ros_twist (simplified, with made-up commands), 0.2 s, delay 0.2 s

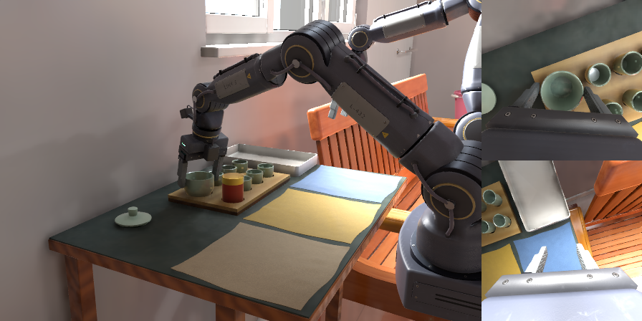R 437 -309 183, 25 -6 -97, -25 -97 -1, 58. L 665 96 55, 26 -12 -96, -42 -91 0, 88. Base. Camera 31 1024 411, 47 -84 -27, -87 -49 0

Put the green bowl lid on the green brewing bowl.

right_twist: {linear: {x: 0.000, y: 0.000, z: 0.000}, angular: {x: 0.00, y: 0.00, z: 0.00}}
right_gripper: {position: 0.058}
left_twist: {linear: {x: -0.014, y: 0.008, z: 0.074}, angular: {x: 0.00, y: 0.00, z: 0.00}}
left_gripper: {position: 0.088}
cmd_vel: {linear: {x: 0.000, y: 0.000}, angular: {z: 0.00}}
